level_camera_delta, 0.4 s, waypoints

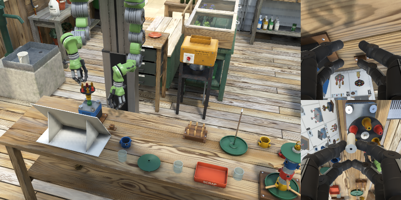R -400 937 1512, 18 98 -6, 28 0 96, 11, tips 18 -13 147, 18 14 146, -18 7 144, -18 -5 144. L -213 1169 1563, -12 97 -19, 85 0 -52, 24, tips 18 20 147, 18 -20 146, -18 -20 146, -18 20 147. Base. Camera 1270, 1 58 81, 100 -1 0

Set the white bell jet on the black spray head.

R534527528500500499489t500510496i500486494m500494497r500506497 L499501499500500500499t500500500i500500500m500500500r500500500 B500500500
